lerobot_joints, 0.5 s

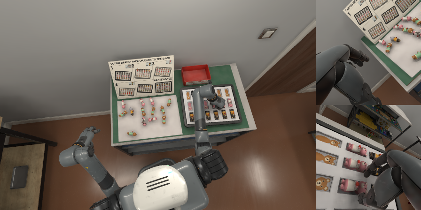R joints 7 12 23 90 -28 -111 101, 373 -548 956, 0 0 -100, -66 -75 0, 21, tips 17 20 123, 26 72 125, 6 44 74, -13 40 66. L joints -2 1 6 144 22 -109 -19, 419 249 1111, 0 -1 -100, -89 45 0, 96, tips 17 13 122, 29 -106 123, 6 -107 125, -18 -107 121. Torso joints 812. Base. Camera 129 -19 2093, 33 -13 -93, -39 -92 -1
{"right_j1.pos": 7.0, "right_j2.pos": 11.8, "right_j3.pos": 22.6, "right_j4.pos": 89.9, "right_j5.pos": -28.5, "right_j6.pos": -110.9, "right_j7.pos": 100.9, "right_grip.pos": 22, "right_thumb_x.pos": 17.1, "right_thumb_y.pos": 20.4, "right_thumb_z.pos": 123.3, "right_index_x.pos": 25.8, "right_index_y.pos": 72.1, "right_index_z.pos": 124.7, "right_middle_x.pos": 5.6, "right_middle_y.pos": 43.7, "right_middle_z.pos": 73.8, "right_ring_x.pos": -13.1, "right_ring_y.pos": 40.4, "right_ring_z.pos": 65.7, "left_j1.pos": -1.7, "left_j2.pos": 1.5, "left_j3.pos": 6.0, "left_j4.pos": 143.8, "left_j5.pos": 22.0, "left_j6.pos": -108.5, "left_j7.pos": -19.0, "left_grip.pos": 100, "left_thumb_x.pos": 16.9, "left_thumb_y.pos": 12.7, "left_thumb_z.pos": 121.9, "left_index_x.pos": 29.1, "left_index_y.pos": -106.0, "left_index_z.pos": 123.5, "left_middle_x.pos": 5.6, "left_middle_y.pos": -106.9, "left_middle_z.pos": 124.6, "left_ring_x.pos": -18.0, "left_ring_y.pos": -107.0, "left_ring_z.pos": 121.0, "t1.pos": 812.4, "forward.pos": 0.0, "left.pos": 0.0, "turn_left.pos": 0.0}

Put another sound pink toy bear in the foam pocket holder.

{"right_j1.pos": 0.7, "right_j2.pos": 3.7, "right_j3.pos": 11.4, "right_j4.pos": 105.4, "right_j5.pos": -35.1, "right_j6.pos": -111.3, "right_j7.pos": 91.1, "right_grip.pos": 12, "right_thumb_x.pos": 17.2, "right_thumb_y.pos": 28.4, "right_thumb_z.pos": 122.3, "right_index_x.pos": 25.6, "right_index_y.pos": 64.7, "right_index_z.pos": 123.8, "right_middle_x.pos": 5.6, "right_middle_y.pos": 43.7, "right_middle_z.pos": 73.9, "right_ring_x.pos": -13.2, "right_ring_y.pos": 40.6, "right_ring_z.pos": 65.9, "left_j1.pos": -1.8, "left_j2.pos": 1.5, "left_j3.pos": 5.8, "left_j4.pos": 144.0, "left_j5.pos": 21.8, "left_j6.pos": -108.5, "left_j7.pos": -18.9, "left_grip.pos": 100, "left_thumb_x.pos": 16.9, "left_thumb_y.pos": 12.7, "left_thumb_z.pos": 122.0, "left_index_x.pos": 29.1, "left_index_y.pos": -106.0, "left_index_z.pos": 123.5, "left_middle_x.pos": 5.6, "left_middle_y.pos": -106.9, "left_middle_z.pos": 124.6, "left_ring_x.pos": -18.0, "left_ring_y.pos": -107.0, "left_ring_z.pos": 121.0, "t1.pos": 812.7, "forward.pos": 0.0, "left.pos": -0.1, "turn_left.pos": 0.0}
